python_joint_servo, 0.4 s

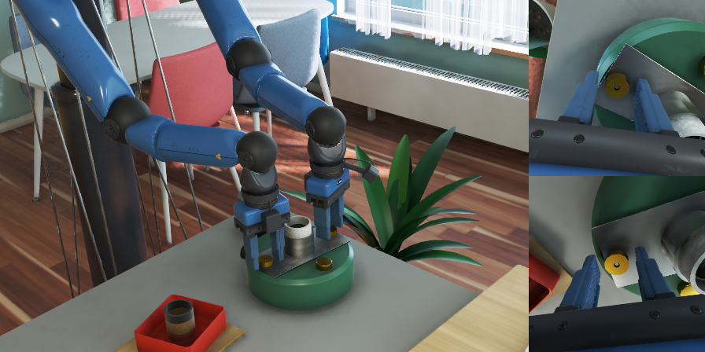R joints -10 33 63 0 -96 25, 622 -122 92, 0 0 -100, 27 96 0, 44. L joints -17 43 46 0 -89 -150, 645 41 93, 0 0 -100, 22 -98 0, 44. Torso joints 757. Base. Camera 1571 -999 912, -65 61 -45, 71 70 -7
right.servo_j([-0.172, 0.580, 1.102, -0.001, -1.680, 0.442])
right.gripper.move(0.044)
left.servo_j([-0.301, 0.750, 0.801, 0.000, -1.550, -2.619])
left.gripper.move(0.044)
torso.move(0.757)
base.move(0.000, 0.000, 0.000)

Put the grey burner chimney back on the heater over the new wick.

right.servo_j([-0.126, 0.441, 1.449, -0.004, -1.764, 0.457])
right.gripper.move(0.061)
left.servo_j([-0.320, 0.508, 1.317, -0.003, -1.711, -2.655])
left.gripper.move(0.056)
